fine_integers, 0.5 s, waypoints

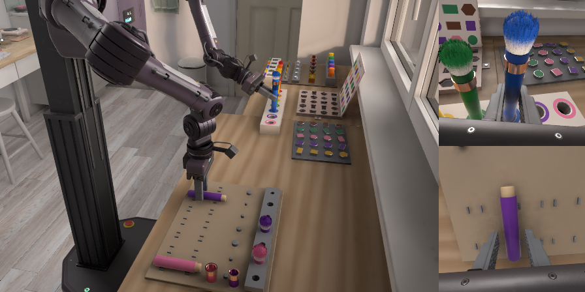R 377 -200 32, 0 1 -100, 0 -100 -1, 36. L 514 367 97, 89 -19 -42, -21 -98 -1, 19. Base. Camera 626 -1067 692, -19 85 -50, 98 22 0
37657,-19982,3239,-31362,51,37,3623,51435,36746,9683,25410,-2781,16346,1859,0,0,0

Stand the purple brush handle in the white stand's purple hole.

37602,-19998,2522,-31441,60,32,3623,51452,36746,7755,25448,-2762,16330,0,43,-57,4
